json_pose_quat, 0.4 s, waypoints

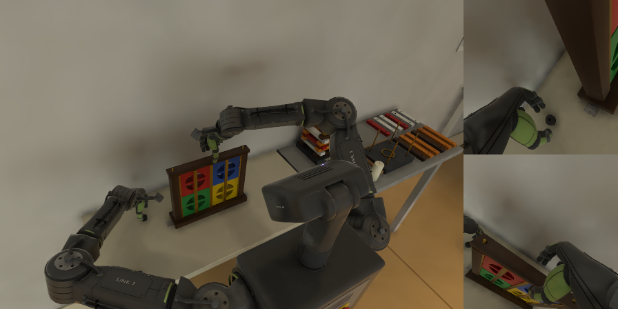R 518 -5 1048, 0 0 -100, 100 0 0, 50, tips 15 14 125, 24 79 125, 7 79 125, -10 41 66, -21 39 60. L 577 242 815, 0 0 -100, -91 41 0, 42, tips 15 -19 124, 24 -76 125, 6 -75 126, -10 -40 66, -21 -39 60. Base. Camera -190 346 1736, 64 -40 -66, -49 -87 5
{"right": {"position": [0.518, -0.005, 1.048], "rotation": [0.000, -0.709, -0.705, -0.003], "gripper": 0.050, "thumb": [0.015, 0.014, 0.125], "index": [0.024, 0.079, 0.125], "middle": [0.007, 0.079, 0.125], "ring": [-0.010, 0.041, 0.066], "little": [-0.021, 0.039, 0.060]}, "left": {"position": [0.577, 0.242, 0.815], "rotation": [0.002, 0.544, -0.839, 0.001], "gripper": 0.042, "thumb": [0.015, -0.019, 0.124], "index": [0.024, -0.076, 0.125], "middle": [0.006, -0.075, 0.126], "ring": [-0.010, -0.040, 0.066], "little": [-0.021, -0.039, 0.060]}, "base": [0.000, 0.000, 0.000]}

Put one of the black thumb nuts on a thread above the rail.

{"right": {"position": [0.519, -0.005, 1.048], "ring": [-0.010, 0.041, 0.065], "little": [-0.021, 0.039, 0.059]}, "left": {"position": [0.582, 0.240, 0.777], "rotation": [-0.001, 0.544, -0.839, -0.001], "gripper": 0.041, "thumb": [0.015, -0.018, 0.124]}}
